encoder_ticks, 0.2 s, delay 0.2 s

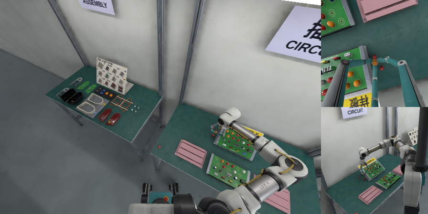R joints 99 71 -113 102 88 -72 17, 543 -466 870, 4 1 -100, 97 25 4, 13, tips 0 -12 197, 12 8 199, -10 7 199. Torso joints 365. Base. Camera 76 -11 1881, 58 1 -81, 0 -100 -1
3178,2851,765,3208,3051,1226,2240,13,0,-12,197,12,8,199,-10,7,199,365,0,0,2048

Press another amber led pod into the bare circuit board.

3178,3046,785,3443,2987,1184,2197,42,0,16,185,-28,-15,175,29,-18,175,365,0,0,2048
